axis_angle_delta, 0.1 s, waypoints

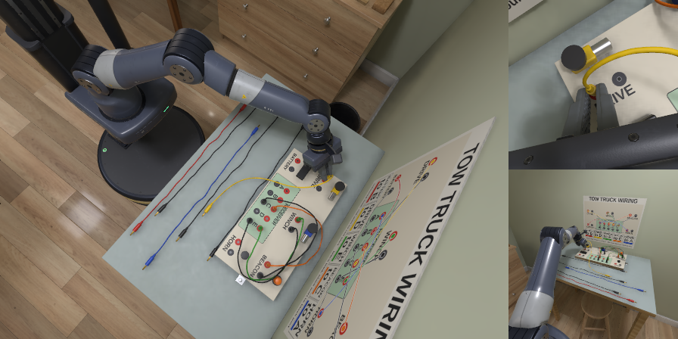R 790 183 57, 54 -14 -83, -26 -97 0, 10. Base. Camera 708 -175 831, -13 29 -95, 80 59 7

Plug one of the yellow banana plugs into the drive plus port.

position: -0.1 0.2 -1.2; rotation: 0.16 0.98 0.09 0.8; gripper: 0.0
base: 0.0 0.0 0.0
